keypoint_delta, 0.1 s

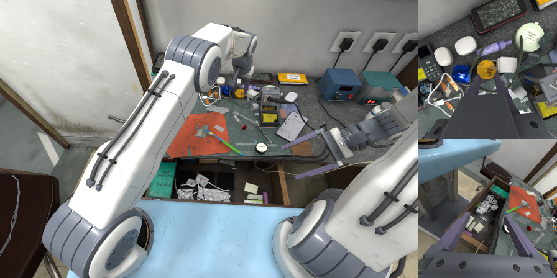R 242 484 266, -82 56 -11, -31 -27 91, 80. L 133 534 634, 11 96 25, 92 0 -39, 33. Camera 575, 0 81 58, 100 0 0

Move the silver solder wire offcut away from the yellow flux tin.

R500500500 L501511503501500501501500501
